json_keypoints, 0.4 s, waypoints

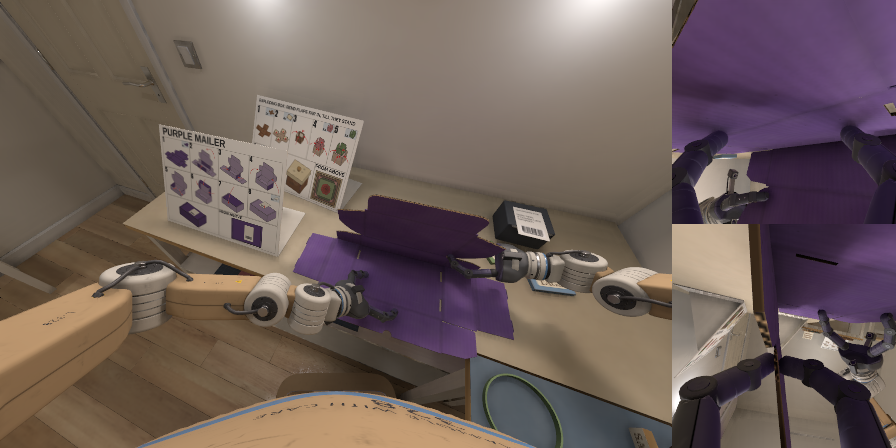R 405 -286 890, 33 90 -28, -94 30 -16, 0, tips 0 -14 142, 0 2 139. L 344 -109 816, 41 -66 -63, 85 52 0, 100, tips 0 58 146, 0 -58 146. Base. Head 0 49. Camera 98 -1 1364, 66 0 -75, 0 -100 0
{"right": {"points": [364.7, -393.6, 923.9, 414.0, -288.6, 891.4, 395.2, -282.7, 888.2], "thumb": [0.0, -13.6, 142.1], "index": [0.0, 2.3, 138.6]}, "left": {"points": [295.1, -29.3, 890.9, 394.9, -77.8, 815.4, 292.5, -140.4, 815.6], "thumb": [0.0, 58.4, 145.6], "index": [0.0, -58.2, 146.1]}, "base": [0.0, 0.0, 0.000], "head": [0.000, 0.851]}

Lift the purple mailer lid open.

{"right": {"points": [335.3, -386.5, 912.0, 394.6, -282.5, 887.8, 355.5, -276.0, 863.9], "thumb": [0.0, -21.0, 147.2], "index": [0.0, 24.8, 148.9]}, "left": {"points": [295.3, -28.6, 880.7, 393.2, -76.6, 803.6, 292.6, -137.4, 803.3], "thumb": [0.0, 57.7, 146.0], "index": [0.0, -56.8, 147.0]}, "base": [0.1, -0.1, 0.000]}
